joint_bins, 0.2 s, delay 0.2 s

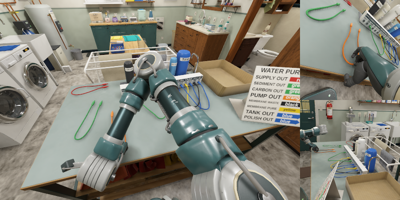R joints 99 18 -120 136 -119 99 -23, 358 -40 864, 1 0 -100, 81 -58 0, 41, tips 14 9 113, 15 87 114, 7 44 75, -10 40 66, -22 39 59. Torso joints 654. Base. Head -36 43. Camera 118 -50 1381, 59 -43 -68, -59 -81 0

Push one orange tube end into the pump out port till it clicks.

149 129 135 132 149 123 125 105 128 131 127 128 122 126 128 128 128 128 128 128 128 128 128 127 128 128 128 128 128
